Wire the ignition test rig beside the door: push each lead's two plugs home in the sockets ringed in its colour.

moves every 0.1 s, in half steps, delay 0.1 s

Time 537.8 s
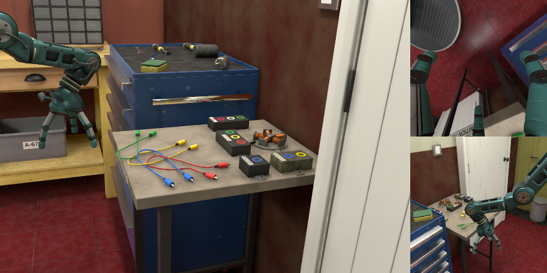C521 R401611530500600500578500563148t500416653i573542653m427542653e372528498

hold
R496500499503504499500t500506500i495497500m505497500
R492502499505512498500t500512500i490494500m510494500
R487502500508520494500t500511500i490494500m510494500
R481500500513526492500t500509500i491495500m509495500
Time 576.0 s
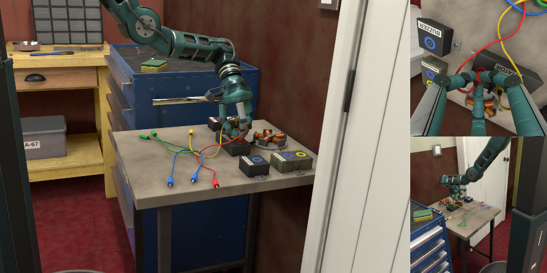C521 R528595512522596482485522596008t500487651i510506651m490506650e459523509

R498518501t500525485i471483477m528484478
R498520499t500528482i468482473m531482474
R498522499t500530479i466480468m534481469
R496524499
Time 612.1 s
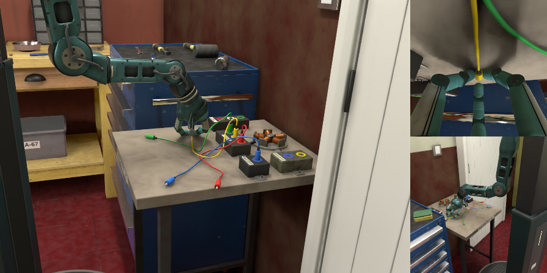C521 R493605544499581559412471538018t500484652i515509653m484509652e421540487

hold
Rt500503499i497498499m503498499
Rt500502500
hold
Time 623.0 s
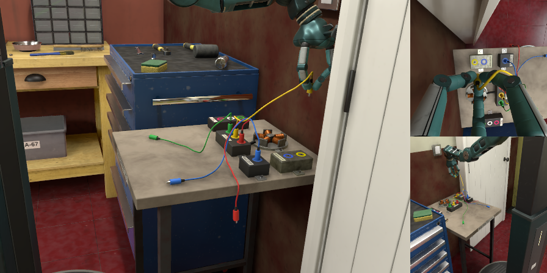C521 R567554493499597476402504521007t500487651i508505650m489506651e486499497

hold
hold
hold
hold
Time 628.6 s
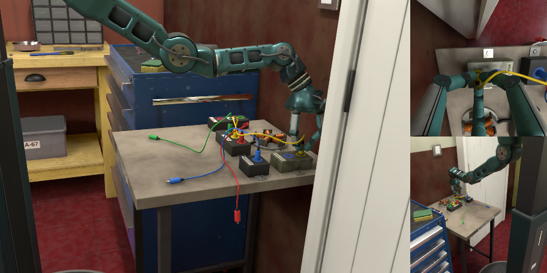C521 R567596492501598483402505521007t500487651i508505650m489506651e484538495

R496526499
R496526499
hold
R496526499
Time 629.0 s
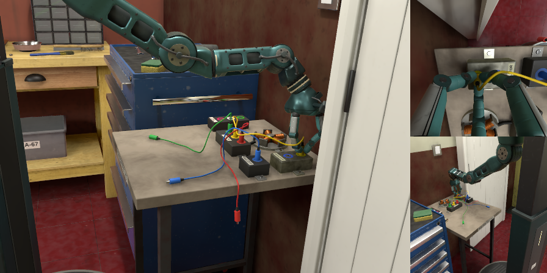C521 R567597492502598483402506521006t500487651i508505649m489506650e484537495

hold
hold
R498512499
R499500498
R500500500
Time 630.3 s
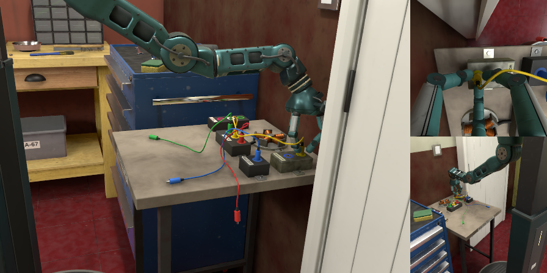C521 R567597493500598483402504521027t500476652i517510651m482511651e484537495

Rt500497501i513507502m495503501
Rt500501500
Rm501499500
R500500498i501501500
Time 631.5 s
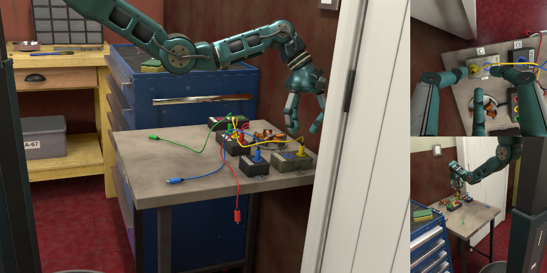C521 R564580491501599484407506537043t500470653i526515652m474515652e484538495

R452480467508536500500
R448490460510536499500
R447498454511534501500
R449504447511534503500
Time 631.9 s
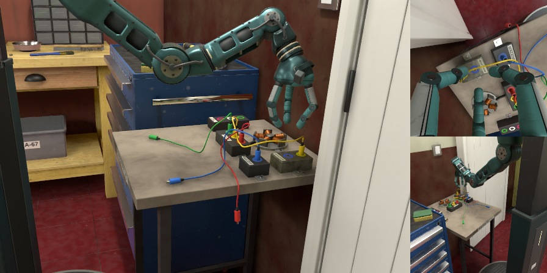C521 R553576483499600492421504561043t500470653i525515652m474515652e480544492

R451512438514532505500
R453520430516532504500
R456526427518530506500
R458532426518530508500
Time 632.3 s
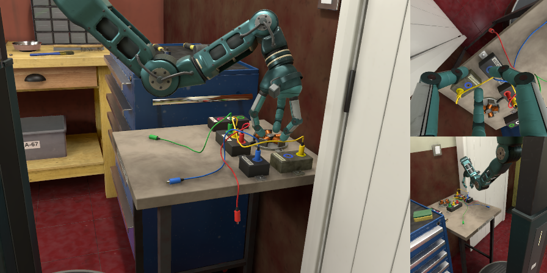C521 R542579470496600503438495578043t500470653i525515652m474515652e475549484

R459544430518530508500
R461560438519528510500
R464574447519526510500
R469586459517524510500
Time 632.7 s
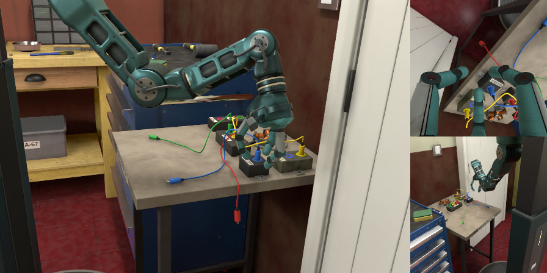C521 R534588457492598518455481587043t500470653i525515652m474515652e471553473

R472594472517520508500
R476596486514516507500
R480592501510512506500
R485580512505506503500
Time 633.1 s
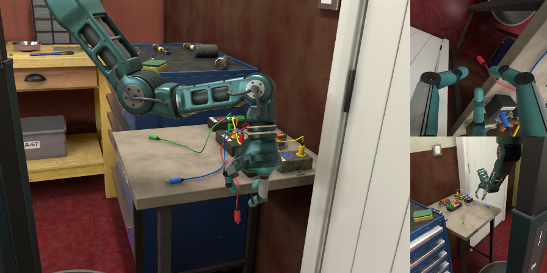C521 R528608451490594532471466590043t500470653i525515652m474515652e466556467

R488564518502502499500
R492548518502500499500
R495534514
R496524509
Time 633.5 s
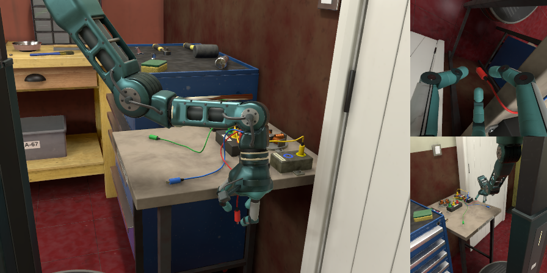C521 R525623454489593536474463589043t500470653i525515652m474515652e464558468

R498514507
hold
hold
R500500500
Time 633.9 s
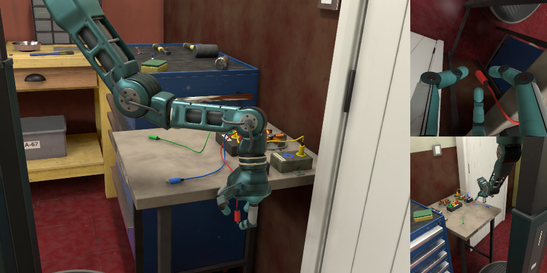C521 R525626456489593535474463589043t500470653i525515652m474515652e463558469

hold
R498502501t500505500i496498500m504498500
R499502502
R499502504t500505500i496497500m504498500
R497504505t500505500i496497500m504498500
R497504505t500505500i496497500m504498500
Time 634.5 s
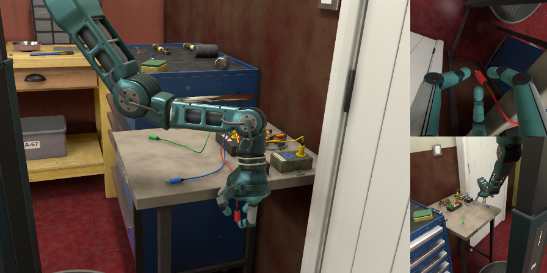C521 R524626456489593535474463589035t500475653i523513652m477513652e463558469

R499502504t500505500i496497500m504498500
R499502504t500505500i496497500m504498500
Rt500505500i496497500m504498500
Rt500505500i495497500m504498500
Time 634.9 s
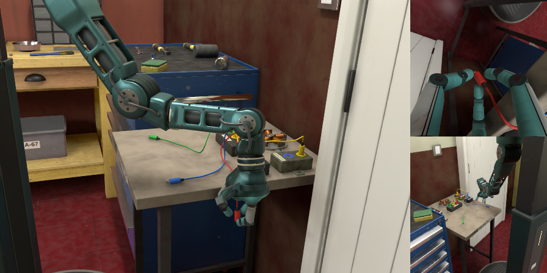C521 R524627457489593535474463589023t500481653i517510653m482511652e462559470

Rt500505500i495497500m504497500
Rt500505500i495497500m504497500
Rt500505500i495497500m505497500
Rt500501499i498499499m502499499
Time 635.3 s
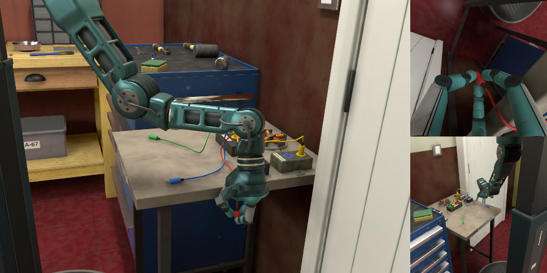C521 R524627457489593535474463589013t500487653i513507653m485509653e462559470

Rt500512493i483490489m517490490
Rt500524484i470482475m530483476
Rt500531478i462478464m538478465
R500498500t500529479
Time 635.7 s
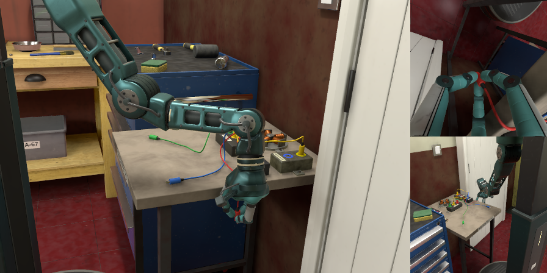C521 R524627457489593535474463589008t500490651i511506652m487508652e462559470

R501492496t500527481
R504484491t500526481
R505466486
R504446484i464480466
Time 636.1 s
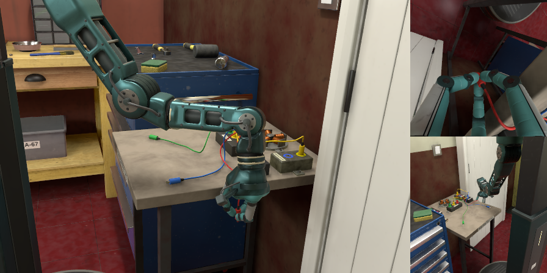C521 R524626456489593535474463589006t500492650i510506652m487507652e463559469

R505430486
R502418493
R500420500
R499430504
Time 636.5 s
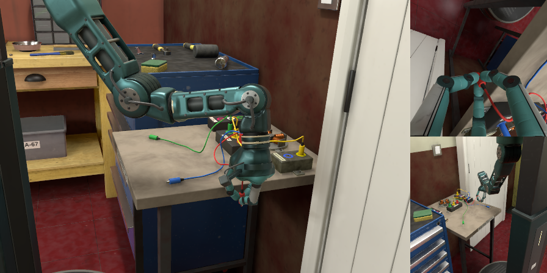C521 R525611454490593535474463589006t500492650i510506652m487507652e464558468

R500452506i463480465m538479465
R499478504i463480465m538479465
Rt500526482i463480466m538479465
Ri463480466m538479465
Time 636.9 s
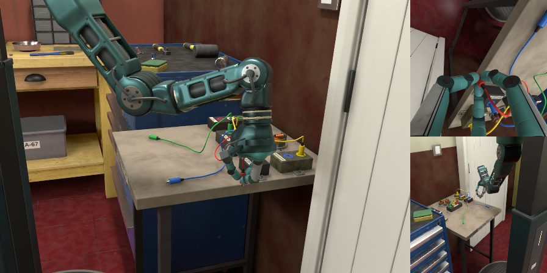C521 R525600454490593535474463589006t500492650i510506652m487507652e465557468

Ri463480466m538479465
R497490503501498498500i463481466m538479465
R494468510502494493500i463481466m538479465
R489446519503490487500i463481466m538479465
R485426531505482480500t500525482i463481466m538479465
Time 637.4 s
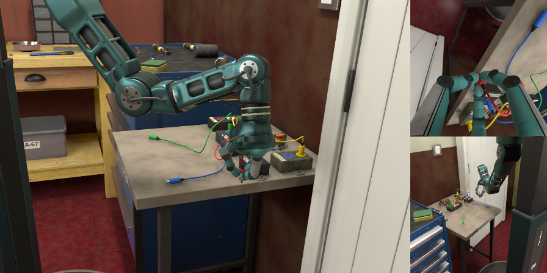C521 R524597455491593536471463588006t500492650i510506652m487507652e464557468

R480424544505476478500i463481466m538480465
R479436555505474478500i463481465m538480464
R481448561503472479500i463481465m538480464
R479456563503472479500i462481465m538480465
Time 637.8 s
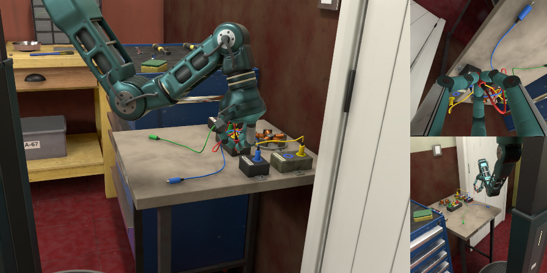C521 R521583463499593537454466582006t500492650i510506652m487507652e460561471

R479462563503472479500i462481465m538480465
R482462565501470479500i462481465m538480465
R484466566499468482500i462481465m538480465
R488472567500468484500i462482465m539480465
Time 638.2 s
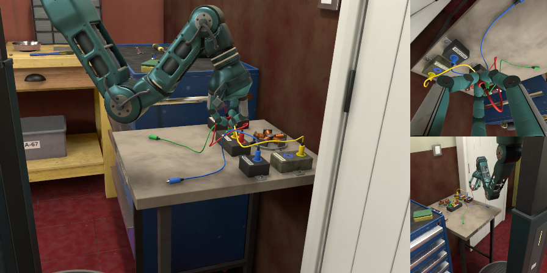C521 R516572479507592539430477568006t500492650i510506652m487507652e456564476

R493480568499468488500i462482465m539480465
R497486569495466489500i462482466m539480465
R500490572494466491500i462482466m539480465
R500492579492466494500i462482466m539480465
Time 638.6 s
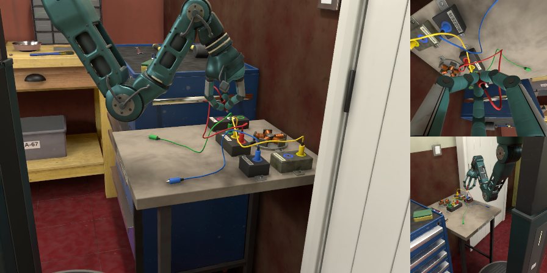C521 R515568494507592538413487548006t500492650i510506652m487507652e455565482

R502496586491468498500t500525483i462482465m539480465
R503502592490472503500i462482465m539480465
R504506596489476507500i462482465m539480465
R503508598490478511500i462482465m539480464
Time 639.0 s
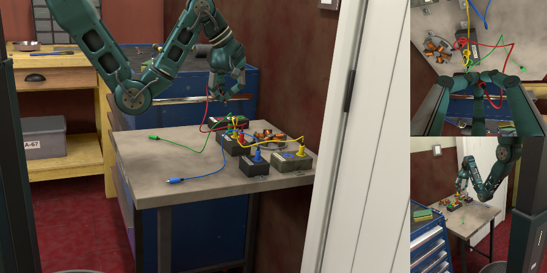C521 R515567512500595532404491527006t500492650i510506652m487507652e458563491

R503510598489480515500i462482465m539480464
R506514596490484517500i462482465m539480464
R508522595489488519500i462482465m539480464
R510528595488488524500i462482465m539480464
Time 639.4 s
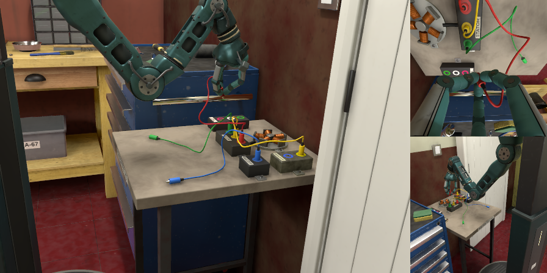C521 R515569531487596524402484514006t500492650i510506652m487507652e463557504

R513534590488490524500t500524483i462482465m539481464
R513542581488494526500i461482465m539481464
R510548570490496523500i461482465m539481464
R507554552492496518500i461482465m539481464
